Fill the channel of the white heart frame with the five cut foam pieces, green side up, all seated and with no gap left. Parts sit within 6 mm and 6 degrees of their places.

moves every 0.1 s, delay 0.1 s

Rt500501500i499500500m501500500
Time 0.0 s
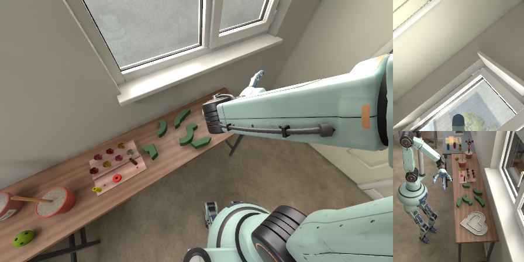C558 R561584338577529556437541566142t500418647i571541647m429541647e550509249

R500503500499500501500t500512500i490494500m510494500
R500508499498501503500
R500516497497503505500t500511500i491495500m509495500
R500524496495504508500t500507499i491495499m509495499
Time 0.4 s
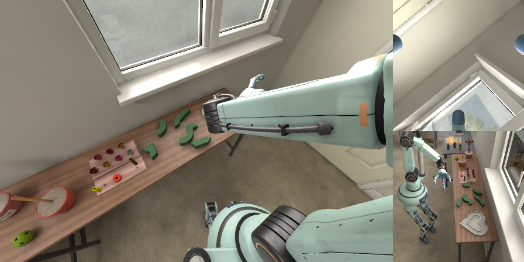C558 R561586337577533554436540566126t500429647i562535647m438535647e550509249

R499532495493505511500t500506500i491495500m509495500
R497537493492506513500t500505500i491495500m509495500
R496539491492507514500t500506500i490494500m510494500
R495537491493508514500t500507500i490494500m510494500
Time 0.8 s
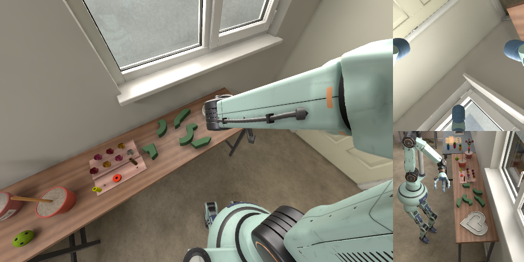C558 R560601334574551544436535568107t500436647i552530647m448530647e547509253

R493536491493508515500t500508500i491495500m509495500
R492536490494508515500t500508500i496498500m504498500
R491534490495509515500t500508500i497498500m503498500
R490532491495510515500t500504500i499500500m501500500
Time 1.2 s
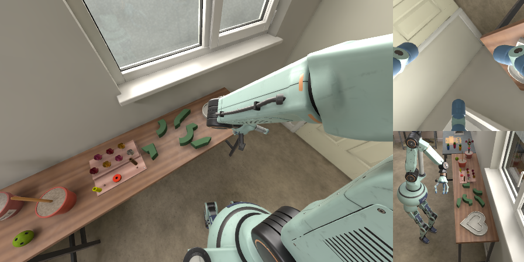C558 R557618330566569530437528573087t500445647i543525647m457525647e545511259

R488530492496510515500t500504500i488493498m512493498
R487529492497510514500t500503500i499499500m501499500
R487527493497510514500t500509499i490494498m510494498
R486526495498511514500t500502500i505503501m495503501
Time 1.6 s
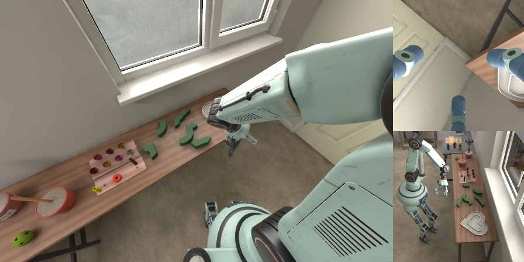C558 R550633326551585516446518582074t500452647i537522646m463522646e542513266

R486524496499511514500
R486524497499512514500
R485522499500512513500
R485521500501512513500
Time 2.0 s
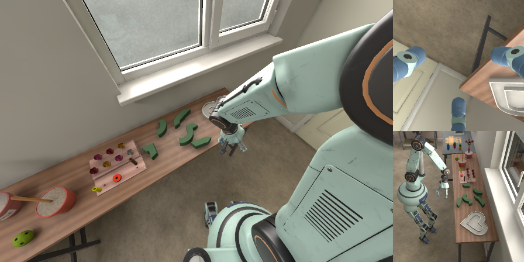C558 R543644324535593508459508591079t500452647i541524647m459524647e541515273

R486519502501513513500
R487518503501513512500
R487516505502513511500
R488515507503514511500
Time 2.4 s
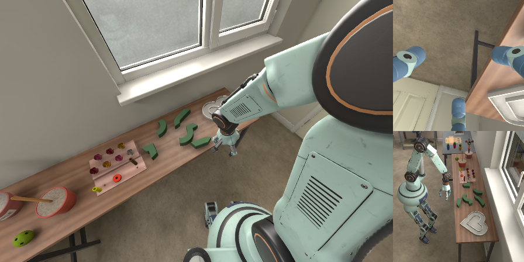C558 R538651326521598505474501597080t500452647i541524647m459524647e541517277

R489515509504514511500
R490514510504514510500
R493513511504514509500
R494513512504515509500
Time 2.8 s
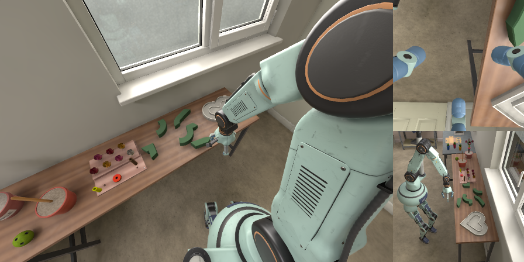C558 R533657330508599507496493600080t500452647i541524647m459524647e541520282

R495511512504514508500
R497509512504512506500
R498507509504509505500
R499505506503506503500
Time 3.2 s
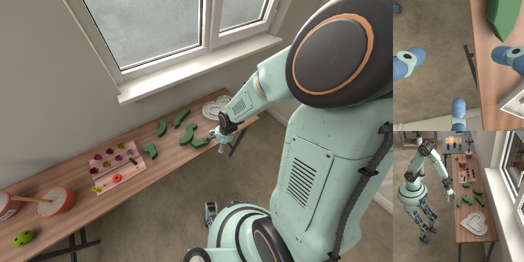C558 R531662336498599513518487597080t500452647i541524647m459524647e541523288

R500502503501503502500
hold
R500500500500500500500
R500500500
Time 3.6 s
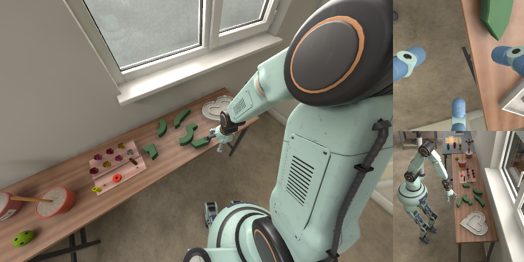C558 R531662337497599514521487597080t500452647i541524647m459524647e541524289

hold
hold
B502498504
B506493514
B511487529
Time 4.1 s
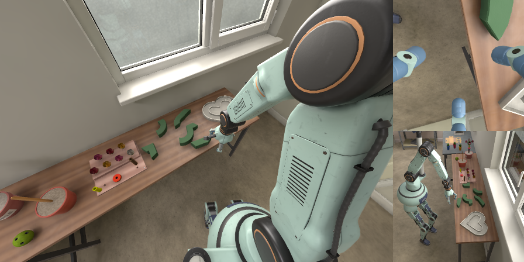C558 R531662337497599514521486597080t500452647i541524647m459524647e542524289

B516481543
B521476554
B525472562
B528470569
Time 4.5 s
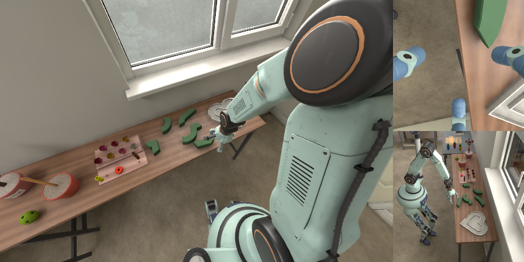C558 R531662337497599515521486597080t500452647i541524647m459524647e542524290

B530469573
B530469572
B528470569
B525473564
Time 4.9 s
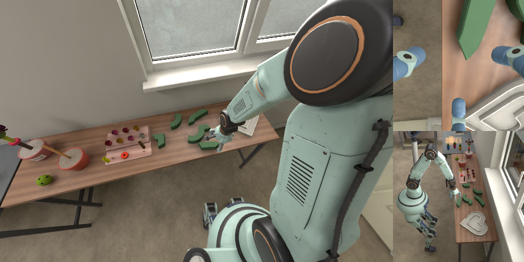C558 R531663337497599514521487597080t500452647i541524647m459524647e542524290

B522476555
B517481543
B512487530
B506493516
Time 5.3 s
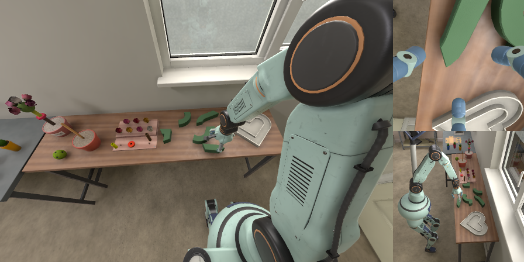C558 R531663336497599514521487597080t500452647i541524647m459524647e541524289

hold
hold
hold
hold
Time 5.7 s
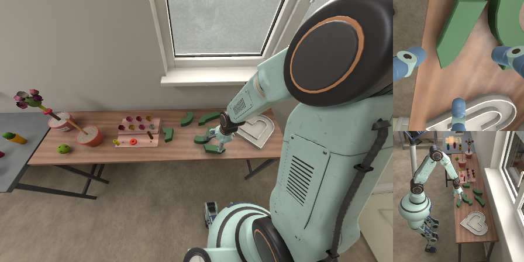C558 R531662337497599514521487597080t500452647i541524647m459524647e542524289

hold
R500506501499500500500t500503499i496498499m504498499
R499514502497500499500t500512498i485491497m515491497
R498523504494500499500t500504499i495497499m505497499
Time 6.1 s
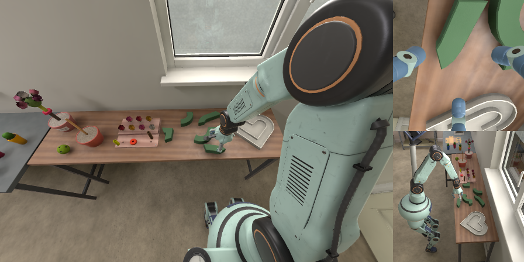C558 R531664337497599513521488597076t500454646i540523647m460523647e541526292

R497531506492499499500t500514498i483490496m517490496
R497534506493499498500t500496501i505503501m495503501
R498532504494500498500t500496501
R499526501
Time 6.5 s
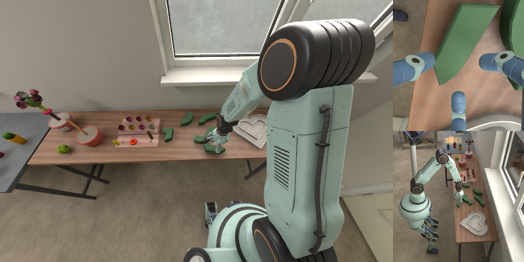C558 R530676339499600504520497598051t500464645i528516644m472516644e538534302

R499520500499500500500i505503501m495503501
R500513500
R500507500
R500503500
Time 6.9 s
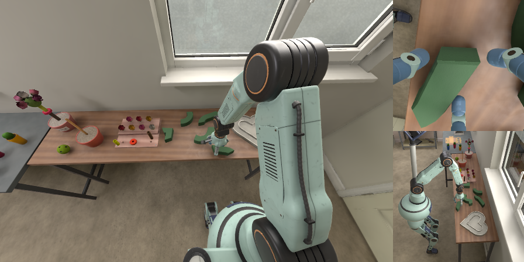C558 R530685339500600500520500598070t500457646i537522647m463522647e537542309

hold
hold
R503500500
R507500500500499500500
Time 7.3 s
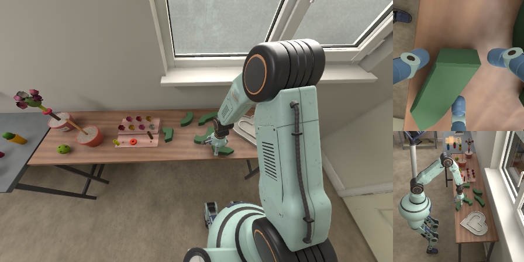C558 R530686339500600500520500598071t500456646i537522647m463522647e537542309

R512500499500498500500
R515500498500497500500
R513500498
R509499498500498500500
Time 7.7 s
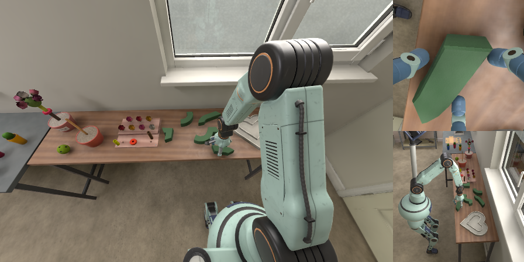C558 R535686338500600500517500598071t500456646i537522647m463522647e539542309

R505500499
hold
R500500500
hold
Rt500506500i495497500m505497500
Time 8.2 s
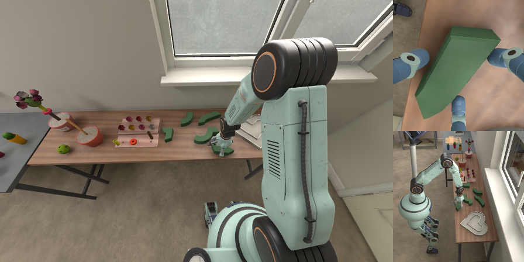C558 R537686338500600500516500599071t500456646i537522647m463522647e541542309

Rt500512500i490494500m510494500
Ri490494500m510494500
Rt500502500i496498499m504498499
Rt500504499i493496498m506496498
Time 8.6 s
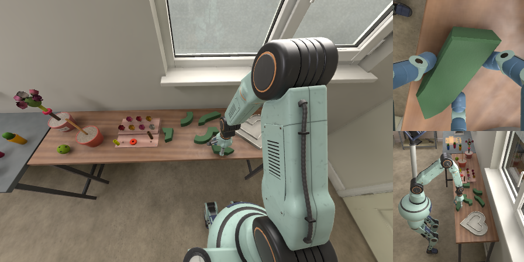C558 R537686338500600500516500599054t500465647i530518647m470518647e541542309

Rt500507498i491494497m509494497
Ri492495498m508495498
R500496500t500510498i493494498m507495498
R500491500i493494498
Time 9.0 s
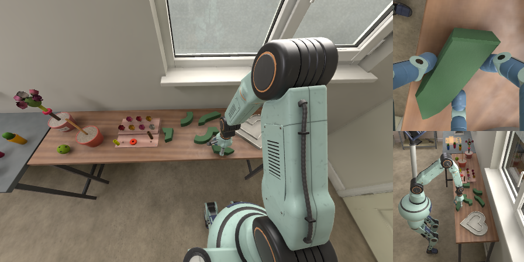C558 R537686338500600500516500599048t500466646i527517646m474516646e541542309

R502486501500497500500t500510498i493493498
R504482503500494500500t500508498m505495499
R507482505499490500500
R510483507499486500500
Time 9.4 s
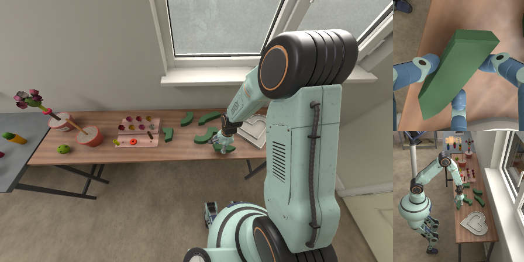C558 R538679339500600500510500600044t500469646i526515646m475515646e542537306

R511485507500485500500t500509497i493493497m506495498
R510486507500486500500t500508498i494494498m505496498
R507489505500489500500t500506498i495494498m503497499
R505493504500492500500t500505499i496495499
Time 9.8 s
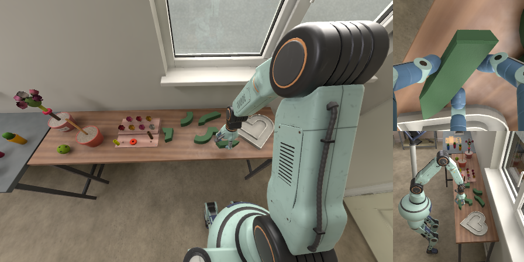C558 R542673342500600500488500599041t500470646i525514646m476513645e545534302

R503497502t500503499i497497499m501499500
Rt500502500i498498500m499500501
Rt500501500i499499500m498500501
Ri499500500m498500500
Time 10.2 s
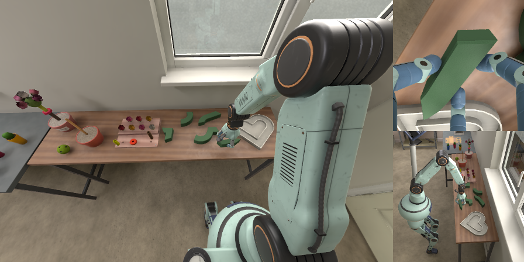C558 R544671342500600500483500599041t500470646i525513646m476513646e546533301

Rt500500501i499501500m500501500
R501500501500498500500
R503500502500495500500m500501500
R506499504500491500500t500502499i499499500m501500500
